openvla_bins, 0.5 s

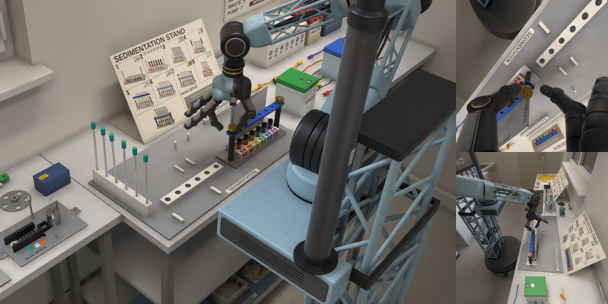R 4 -82 1781, -5 80 60, -100 -5 -2, 36, tips 0 -33 177, 30 122 160, 0 27 178, -30 125 157. Camera 1952, 6 -79 -60

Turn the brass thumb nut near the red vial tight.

141 133 122 128 128 128 53 128 127 128 128 128 128 128 128 128 128 128 128
